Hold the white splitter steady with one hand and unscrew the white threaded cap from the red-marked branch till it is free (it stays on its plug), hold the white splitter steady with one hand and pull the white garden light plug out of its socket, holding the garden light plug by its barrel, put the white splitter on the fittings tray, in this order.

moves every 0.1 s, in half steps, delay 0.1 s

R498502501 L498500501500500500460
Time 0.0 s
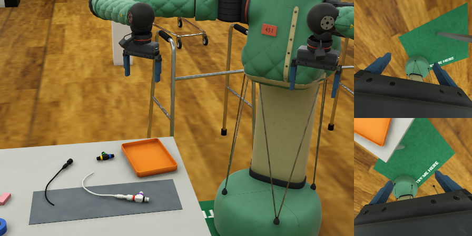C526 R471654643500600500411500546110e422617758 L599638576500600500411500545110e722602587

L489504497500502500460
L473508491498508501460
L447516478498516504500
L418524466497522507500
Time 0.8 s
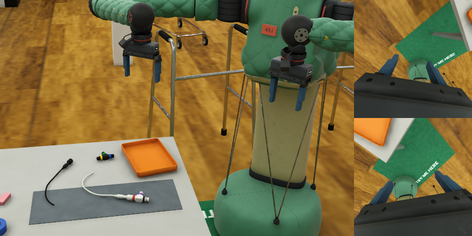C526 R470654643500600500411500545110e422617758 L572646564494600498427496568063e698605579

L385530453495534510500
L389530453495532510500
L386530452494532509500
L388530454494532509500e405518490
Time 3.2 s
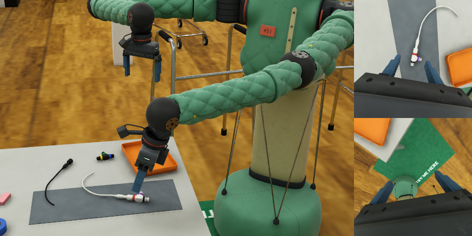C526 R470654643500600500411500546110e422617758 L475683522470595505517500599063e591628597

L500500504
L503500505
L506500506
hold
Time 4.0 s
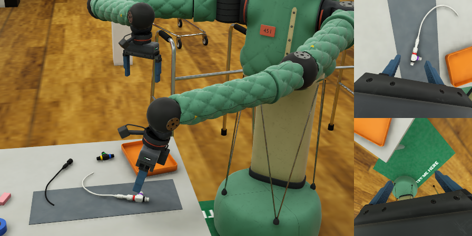C526 R471654643500600500411500546110e422617758 L475683522470595505517500599063e592628596

L501514509
L501526513
L501540521
L503544520
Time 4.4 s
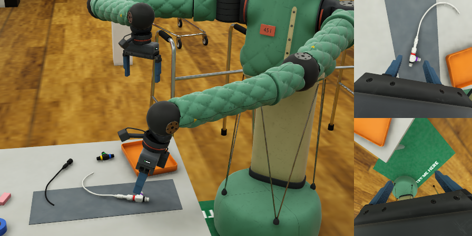C526 R470654643500600500411500546110e422617758 L475689525470595505517500599055e594630595

L502538515
L502534511
L500526507501502502500
L499518503
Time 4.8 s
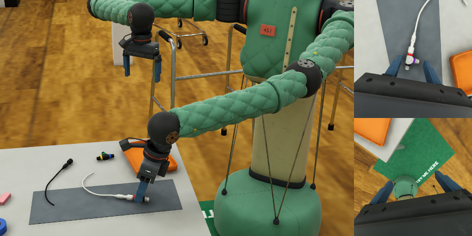C526 R470654643500600500411500546110e422617758 L475696526470595505517500598055e596635595

L499510503500500500500
L500506504
hold
hold
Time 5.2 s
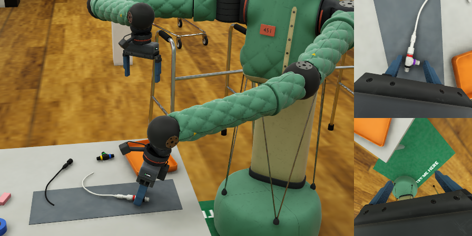C526 R470654643500600500411500546110e422617758 L475697526470595506517500598055e595635595

L502500503500500500460
L500500504500500500460
L499500503500500500460
L499500503500500500465
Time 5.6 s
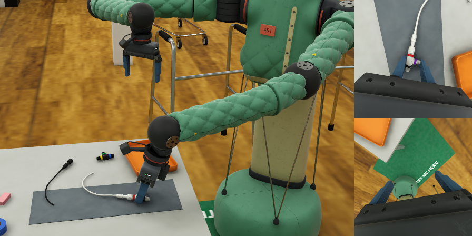C526 R471654643500600500411500546110e422617758 L475697526469595506517500598034e595635595

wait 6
L500498504
hold
hold
hold
R502498485498498497460 L500484504
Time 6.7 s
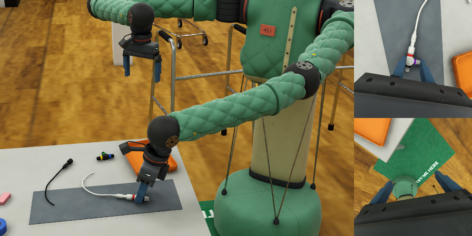C526 R470654643500600500411500546110e422617758 L475697526470595506517500598035e595635595

R506494464496496493460 L499464503
R509486431493492488460 L501434502e496462498
R512480408490490483460 L502410503498502501500e509452492
R514476393489488481460 L511398507491508512500e557458463
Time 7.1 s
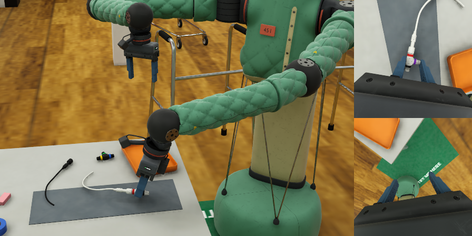C526 R472652632506600497409507542060e423617748 L475687526469595505517500598034e598628593

R514476393489488481477 L522406517486516523500
R519474393488488480500 L535426523481524535500e630522444
R518474395488488480500 L542444531476532545500e644560452
R516474392488488480500 L549460534473536552500
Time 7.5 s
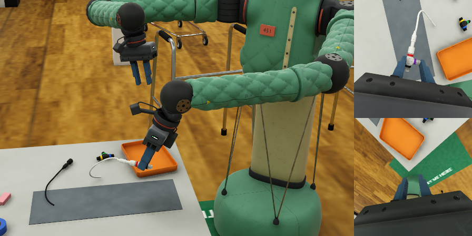C526 R475647609522597490409524533028e426619730 L479670530453588500529516594035e624631581

R515474386488488480500e531508401 L551462537471538555500
R514474384486488478500e536508401 L550464540469538556500
R513472382486488478500e542508397 L550466540469538556500
R513474382486486478500e549510393 L551466541469538556500
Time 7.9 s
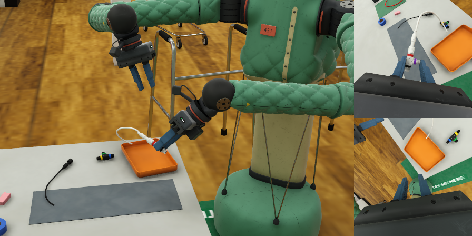C526 R478640585538591485411540521028e433620711 L491661538423564499540549578035e653646578

R514474381485486479500e555508391 L550466540470538554500
R514474384485488479500e560506391 L541476533475530543500
R514470384486488478500e570500392 L528478523482520532500
R522488402489490481500e568504400 L514492515491512520500
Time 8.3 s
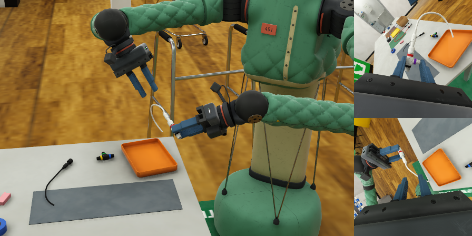C526 R482634559554582481417556508028e445622689 L501654545407535510534575556034e667663582

R536508424488492484500e556512423 L504492507
R544534461491494489500e535530458
R545546496e512532488
R537544515e499530505
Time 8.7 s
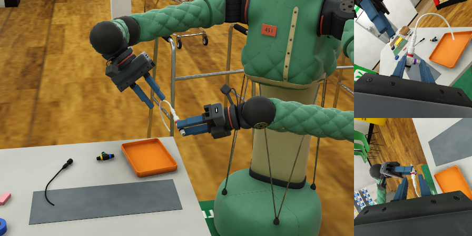C526 R490637546563575480423564500028e451627680 L502653545405530512532578553034e667665583

R524530516e498516504
R513516511
L501500502
R502502503
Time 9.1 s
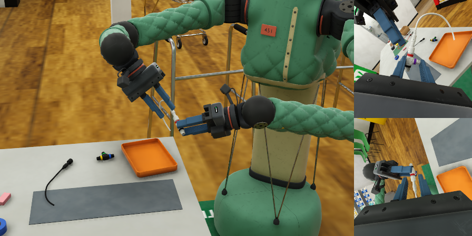C526 R494643548563575480423564500028e450629682 L502653546405530512532578553034e667665583

hold
hold
hold
hold
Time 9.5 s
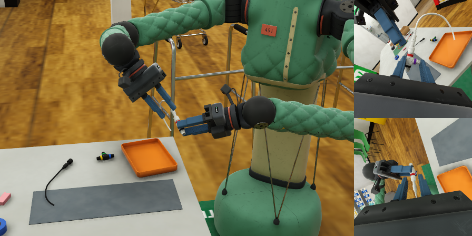C526 R495643548563575480423564500028e450629682 L502653545405530512532578553034e667666583

R496502505 L495502503
hold
L496500505
hold
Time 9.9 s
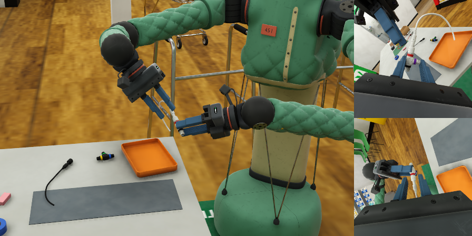C526 R494643548563575480423564500028e450629682 L501654546405530512532578553034e667666583

hold
R501504509505508490500
R503510512513516476500
R504520514518522461500 L499500503
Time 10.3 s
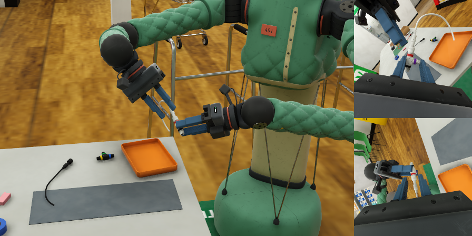C526 R495644549568571480429570507028e449632684 L501654546405530512532578553034e667666583

R509520511521526450500
R513522511525530440500
R517516508525532438500e499576529
R518510506526534435500e498576534
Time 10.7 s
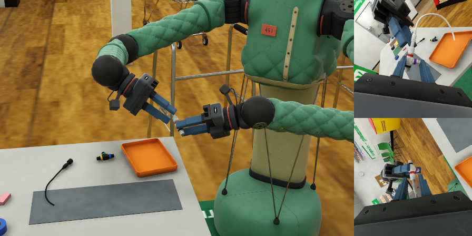C526 R498648551586544473465588532028e448647690 L501654545405530512532578553034e666666583

R518500506524532436500
R515500505524532436500
R513496502523530442500
R507496500519524454500e515570528
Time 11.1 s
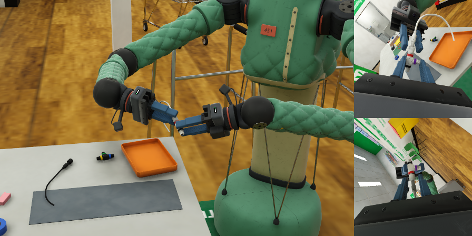C526 R501648551590511458514585551028e448663699 L501654546405530512532578553034e667666583

R501496502511518465472e519564516
R499500503505510481500
hold
hold
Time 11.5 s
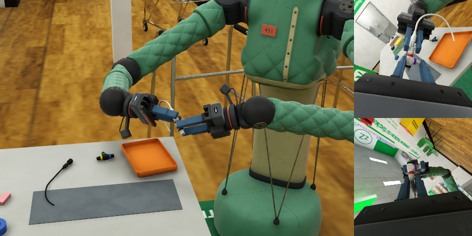C526 R501647551587499450532578553014e450672702 L501654546405530513532579553035e667666583

R499502503499498503500
R500502504495492515500
R500502504487484532500
R503504505478472553500
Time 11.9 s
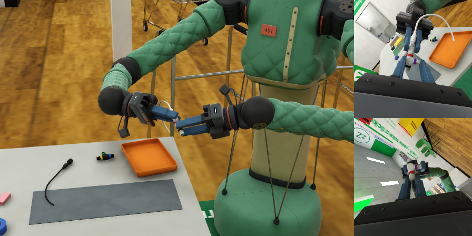C526 R501648551589506455520583551014e450668700 L501654546405530512531579553035e667666583

R501506506472464569500
R502508508466458579500
R500508507466456582500e504400446
R497508507467456584500
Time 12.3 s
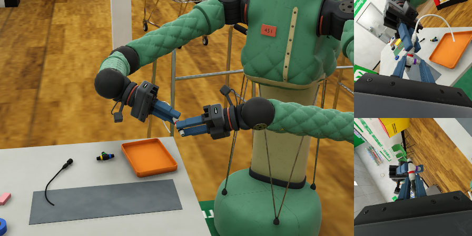C526 R501649551585546474461587529014e449650689 L501654546405529512531579553035e667666583

R494508506466456586500
R494508506467458584500
R492508502467456584500e504420476
R490508503468456583500e500424488
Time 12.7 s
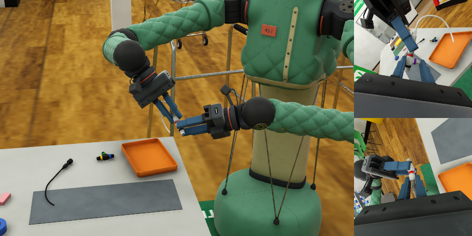C526 R500650552550584479413549490014e449633684 L502654546405529513532579553035e667666583

R489506502467456584500
R489506502465456585500
R488502500466456582500
R490502499468456583500e495452503
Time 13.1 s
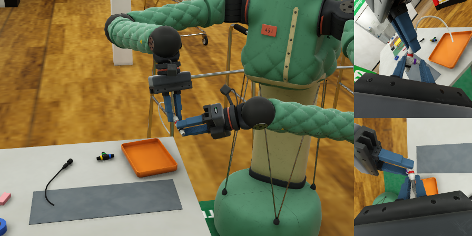C526 R498650551503593464411486457014e447621686 L501654546405530513532579553035e666666583

R490500499467456584500e494454509
R493498500466458582500e493462511
R493498500466456582500
R495494499467456584500
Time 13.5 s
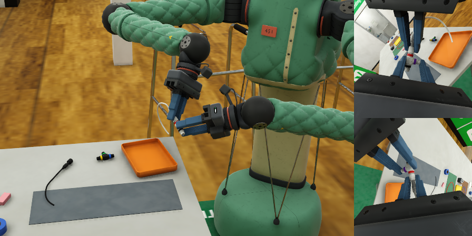C526 R497650550465570438455429446014e444613689 L501654546406531513533578553035e666666583

R497496499467456581500
R499496498469458580500e491490515
R500496500472460573500
R503496501476466561500
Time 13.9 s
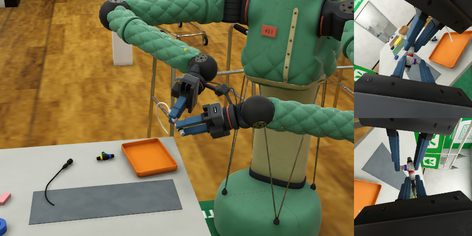C526 R496648549459529414517410461014e441611695 L501653546406531513532578553035e666665583

R502500503483476545500
R504498502490488525500
R502500503498496508500
hold
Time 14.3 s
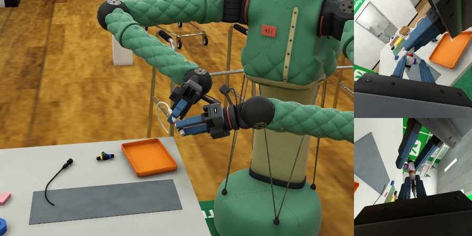C526 R497648549464514408540413471014e440613697 L501654546405530513532578554035e666666583

hold
R499502503
R499502503500498500510
hold
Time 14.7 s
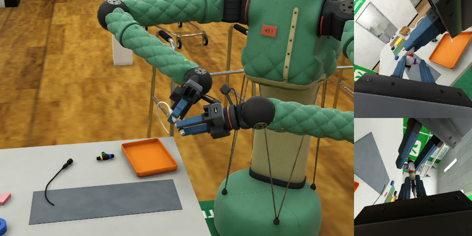C526 R497648549464514408540413472017e440613697 L501654546405530513532578554034e666666583

hold
hold
R499500503501502497500
R497502502508510483500
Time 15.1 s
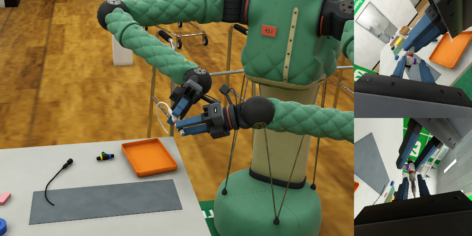C526 R497648549464514408539413471024e440613697 L501654546405530512532578553034e666666583

R497504502516518465500e514486477
R498504504523530442500
R500508507530540426500
R500510507537546414500e525496461
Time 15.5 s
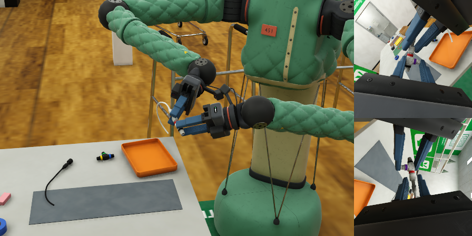C526 R497649550458543420497411454024e442612693 L501654546405530512532578553034e666666583

R500508507538546409500
R503504510537548407500
R505506509540548408500
R507506507540546408500
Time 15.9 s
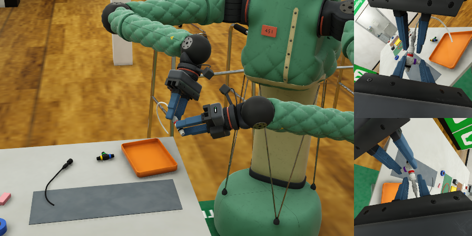C526 R497650551479584451430451447024e446615687 L501654546405530512532578553034e666666583

R509504506537546407500e520538471
R508504509537548407500
R508500509537548407500
R509502506538546409500
